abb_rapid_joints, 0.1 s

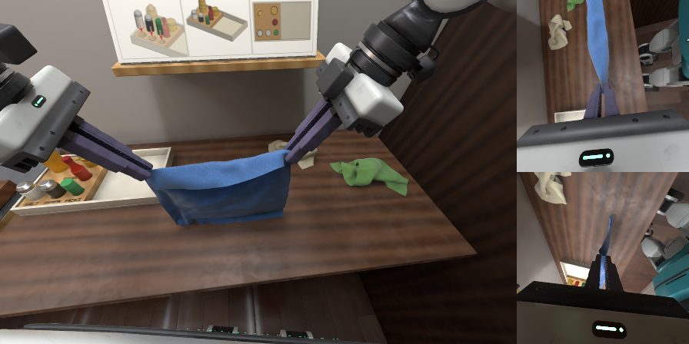R joints 128 39 -111 110 128 -60 140, 411 -47 1064, 5 44 -90, -98 -17 -13, 10. L joints 73 75 -45 128 -70 89 -27, 364 228 1050, 19 -40 -90, -98 -17 -13, 7. Torso joints 338. Base. Head 3 49. Camera 148 4 1304, 66 3 -75, 5 -100 0
T_ROB_R: MoveAbsJ [128.3,39.3,-111.0,110.3,128.5,-60.4,139.9], vmax, fine, tool0;
T_ROB_R: g_MoveTo 10.3;
T_ROB_L: MoveAbsJ [73.3,75.4,-44.8,127.7,-70.1,89.5,-26.9], vmax, fine, tool0;
T_ROB_L: g_MoveTo 7.4;
Set_torso [338.0];
Set_base [0.0,0.0,0.0];
Set_head [3.0,48.7];

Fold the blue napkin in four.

T_ROB_R: MoveAbsJ [126.9,38.1,-112.1,109.8,125.7,-58.3,140.4], vmax, fine, tool0;
T_ROB_R: g_MoveTo 1.1;
T_ROB_L: MoveAbsJ [71.6,74.8,-46.1,127.3,-73.9,88.0,-28.4], vmax, fine, tool0;
T_ROB_L: g_MoveTo 5.5;
Set_base [0.0,-0.1,0.0];
Set_head [2.9,48.6];
